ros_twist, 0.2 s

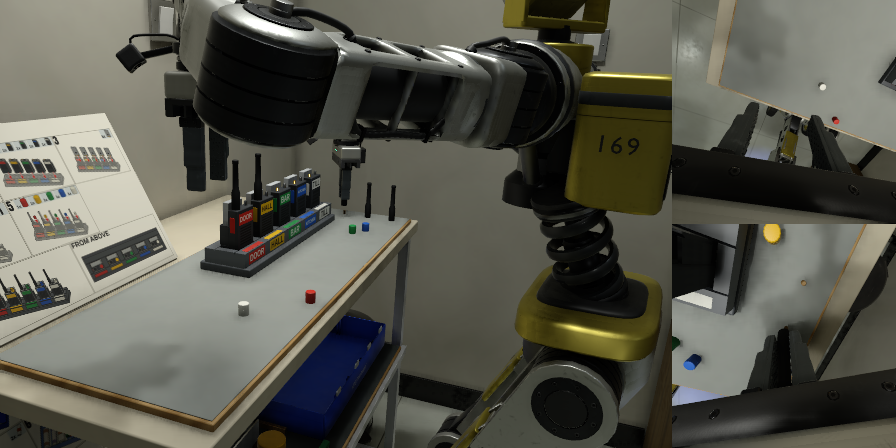R 542 -336 864, 0 0 -100, 67 -74 0, 14. L 350 336 1039, 0 0 -100, 33 -94 0, 54. Base. Camera -120 833 1180, 48 -83 -28, -86 -51 4

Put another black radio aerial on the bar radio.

right_twist: {linear: {x: -0.002, y: 0.110, z: 0.149}, angular: {x: 0.01, y: -0.01, z: 1.09}}
right_gripper: {position: 0.000}
left_twist: {linear: {x: 0.000, y: 0.000, z: 0.000}, angular: {x: 0.00, y: 0.00, z: 0.00}}
left_gripper: {position: 0.054}
cmd_vel: {linear: {x: 0.000, y: 0.000}, angular: {z: 0.00}}
